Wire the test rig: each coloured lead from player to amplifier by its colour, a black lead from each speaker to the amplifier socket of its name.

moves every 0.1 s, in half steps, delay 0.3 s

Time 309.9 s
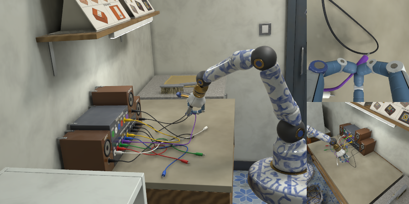C518 R537659675478584550562473573001t500490632i506503629m492506632e604578589

R439418435503470505500t500507495i494497496m510492492
R436432428502466507500t500508495m511492491
R432452420501462509500t500509494i492496495m512491490
R425476414499462508500
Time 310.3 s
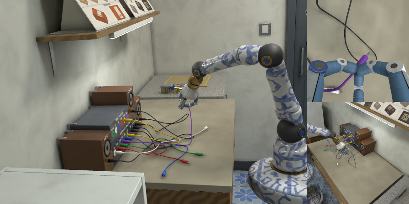C518 R526644664468582547551473582001t500490632i506503629m492506632e610576588

R422492411499462508500t500509494
R418500411499462508500i492496494m513491489
R415500419499464508500
R405502432497466508500
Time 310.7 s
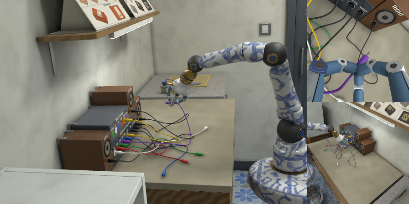C518 R511635647452580537529475592001t500490632i505503629m493506633e614575589

R397506449497468508500
R405516475498476506500
R422524495498482506500
R448526506
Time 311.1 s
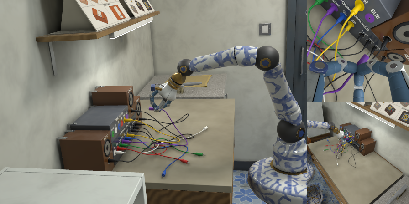C518 R491635630441577522505476597001t500490632i505503629m493506633e605578586

R472522508
R491514503t500508495i493497496m511492491
Rt500507495i495498497m509493492
hold
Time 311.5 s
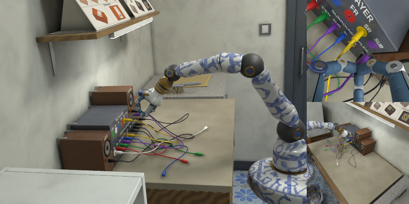C518 R476639628437576515495477597001t500490632i505503629m493506633e591584588

hold
R499500502
R495500503500498500500
R491500503499496497500
R486500504499496497500
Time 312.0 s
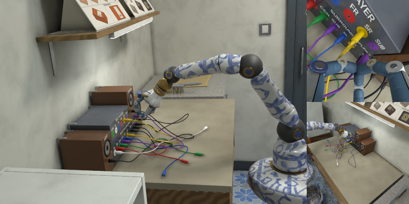C518 R475641628436576515495477597001t500490633i505503630m493506633e590585588

R486500504500496500500
R488502504500498500500
R491504503
R492506504
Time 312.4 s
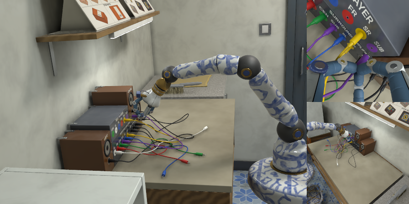C518 R473641628437577513493478597001t500490633i505503630m493506633e588586589

R494504504
R494504504
R495502503
R495500503
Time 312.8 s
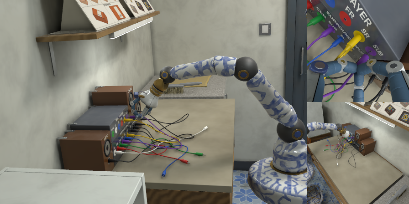C518 R471642629437577512492478597001t500490633i505503630m493506633e586587590

R493498502t500508495i494497496m511492491
R491498501t500509494i492496495m512491490
Rt500510494i491495494m513490489
hold
